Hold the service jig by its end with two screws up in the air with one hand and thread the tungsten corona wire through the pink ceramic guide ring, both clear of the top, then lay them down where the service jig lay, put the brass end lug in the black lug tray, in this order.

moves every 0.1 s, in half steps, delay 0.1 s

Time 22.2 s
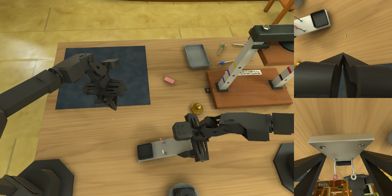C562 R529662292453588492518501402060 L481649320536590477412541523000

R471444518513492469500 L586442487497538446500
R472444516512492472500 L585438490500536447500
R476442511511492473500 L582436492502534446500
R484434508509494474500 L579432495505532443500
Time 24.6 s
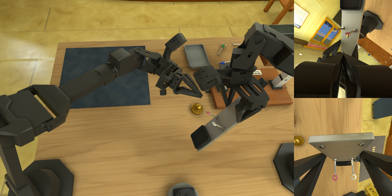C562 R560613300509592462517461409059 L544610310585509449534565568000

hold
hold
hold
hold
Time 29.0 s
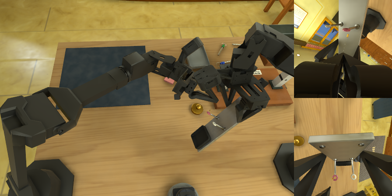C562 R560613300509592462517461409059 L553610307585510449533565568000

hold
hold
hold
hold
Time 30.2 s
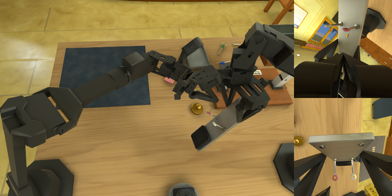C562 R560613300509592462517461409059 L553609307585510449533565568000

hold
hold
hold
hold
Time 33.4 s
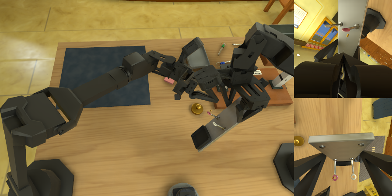C562 R560613300509592462517461409059 L553609307585510449533565568000

hold
hold
hold
hold
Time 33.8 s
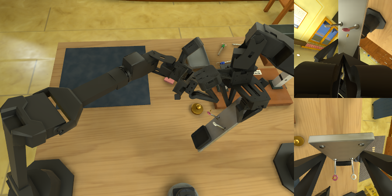C562 R560613300509592462517461409059 L553609307585510449533565568000

hold
hold
R502476496504500509500 L499478496501502494500
R499478498 L495476493
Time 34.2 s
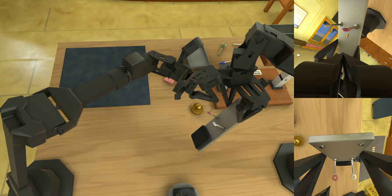C562 R560613300509592462517461409059 L553609307585510449533565568000

R497478499 L494474492501504494500
hold
hold
hold
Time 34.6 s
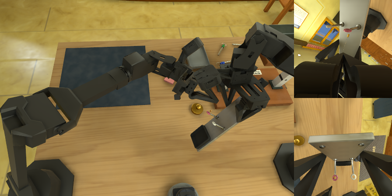C562 R560613301508592463517462409059 L553609306585509448534565568000

L498476497
hold
hold
hold
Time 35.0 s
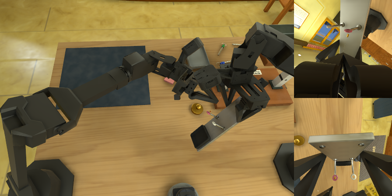C562 R560613301508592463517462409059 L553609306585509448535565567000

R503476498 L495478496504502495500
R505476497502498506500 L494480495
L493482493505504497500
hold
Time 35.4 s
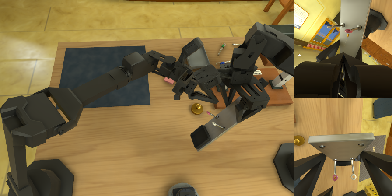C562 R560613301509592463517462409059 L553609306584509447535565568000

hold
hold
hold
hold
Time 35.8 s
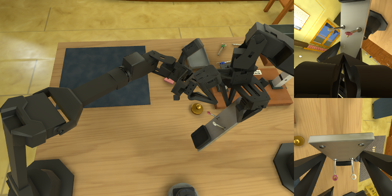C562 R560613300509592463517462409059 L552610305584510446535565568000

hold
hold
hold
hold
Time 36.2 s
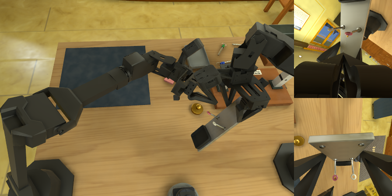C562 R560613300509592463517462409059 L552610305584510446535565568000

hold
hold
hold
hold
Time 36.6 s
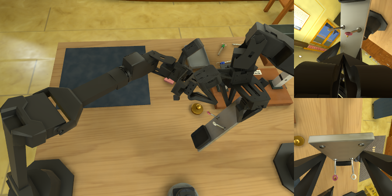C562 R560613300509592463517462409059 L552610305584510446535565568000

L496478498
L496480498503500498500
L493482497503502498500
L492482496
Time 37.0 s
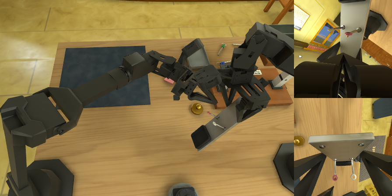C562 R560613300509592463517462409059 L552610305584511446535565568000

L492482496505502497500
L494484495506502498500
L494484495
L494484495506502498500
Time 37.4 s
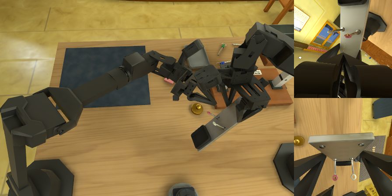C562 R560613300509592463517462409059 L552611305583512446535564568000

L493486490507504500500
L494492487508506502500
L493494486508506502500
L494494485508506502500
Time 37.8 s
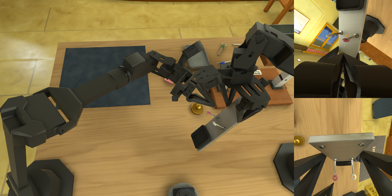C562 R560613300509592463517462409059 L551613305582516445535563569000

L494492485508506502500
L495492486508506502500
L495488489
hold
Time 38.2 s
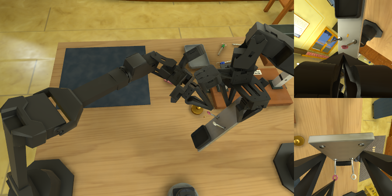C562 R560613300509592463517462409059 L550615303580520443534562570000

hold
hold
R503478498
hold
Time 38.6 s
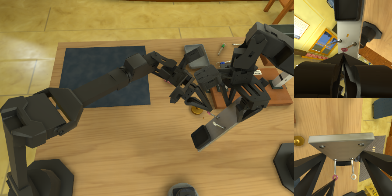C562 R560613300509592463517462409059 L550616303579521443534562570000

hold
hold
hold
hold
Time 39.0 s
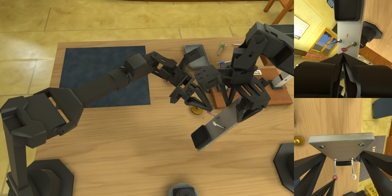C562 R560613300509592463517462409059 L550616303579521443534562570000

hold
hold
hold
hold
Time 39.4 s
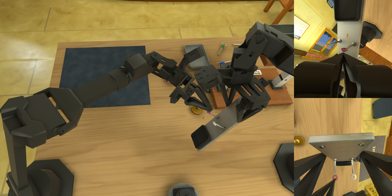C562 R560613300509592463517462409059 L550616303579521443534562570000

hold
hold
hold
hold
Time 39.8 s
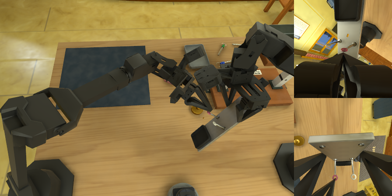C562 R560613300509592463517462409059 L550616303579521443534562570000

hold
hold
hold
hold
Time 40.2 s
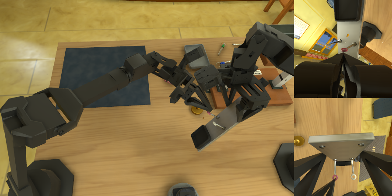C562 R560613300509592463517462409059 L550616303579521443534562570000

hold
hold
hold
hold
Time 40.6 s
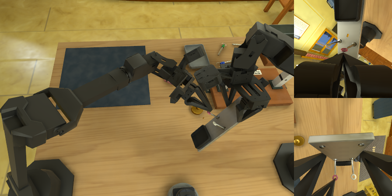C562 R560613300509592463517462409059 L550616303579521443534562570000

hold
hold
R502478496501500509500 L499482496502502496500
R502480496502500511500 L499488496502502499500
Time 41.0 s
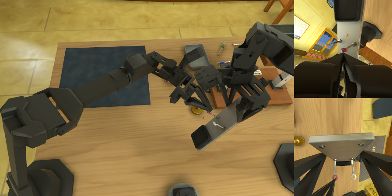C562 R560613300509592463517462409059 L550616303579521443534562570000

R500484493 L499490496
R500488490502500511500 L501492497501502502500
R502490489502500513500 L501494497
R499492488 L501496497501502502500
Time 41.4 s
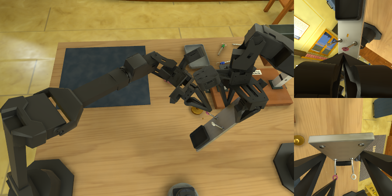C562 R559614300508592463517462409059 L550617303579523442533563570000

R500496490501500516500 L501498497501504502500
R500500493502500518500 L499502498502504503500
R501504494504502519500 L499504498502504506500
R499504496504502519500 L497504499502504506500
